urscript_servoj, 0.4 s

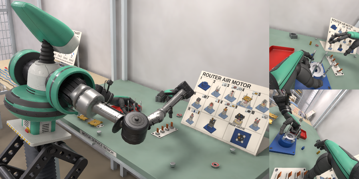R joints 41 67 -22 92 117 -70 -58, 517 -299 119, 14 30 -94, 39 86 33, 96, tips 15 -12 123, 21 106 124, 4 106 125, -13 107 122, -28 104 102. L joints 57 26 -77 120 7 -61 121, 432 -151 67, 10 -80 -60, -99 -13 0, 52, tips 15 -1 124, 15 -92 125, 6 -44 72, -10 -40 63, -22 -40 56. Torso joints 230. Base. Camera -524 -1233 722, 62 70 -34, 75 -66 1
servoj([0.7152, 1.1618, -0.3868, 1.6005, 2.0413, -1.2250, -1.0191]) # right
rq_move(0) # right
set_thumb([0.015, -0.012, 0.123]) # right
set_index([0.021, 0.106, 0.124]) # right
set_middle([0.004, 0.106, 0.125]) # right
set_ring([-0.013, 0.107, 0.122]) # right
set_little([-0.028, 0.104, 0.102]) # right
servoj([0.9926, 0.4475, -1.3440, 2.0985, 0.1205, -1.0600, 2.1135]) # left
rq_move(117) # left
set_thumb([0.015, -0.001, 0.124]) # left
set_index([0.015, -0.092, 0.125]) # left
set_middle([0.006, -0.044, 0.072]) # left
set_ring([-0.010, -0.040, 0.063]) # left
set_little([-0.022, -0.040, 0.056]) # left
set_torso([0.230])
set_base([0.000, 0.000, 0.0000])

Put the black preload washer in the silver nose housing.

servoj([0.7159, 1.1637, -0.3854, 1.6031, 2.0422, -1.2251, -1.0171]) # right
servoj([1.0273, 0.5321, -1.3162, 2.1936, 0.1889, -1.0813, 2.1059]) # left
rq_move(120) # left
set_thumb([0.015, -0.002, 0.124]) # left
set_index([0.015, -0.091, 0.125]) # left
set_middle([0.006, -0.044, 0.074]) # left
set_ring([-0.010, -0.040, 0.066]) # left
set_little([-0.022, -0.040, 0.058]) # left
set_base([0.000, 0.000, -0.0001])
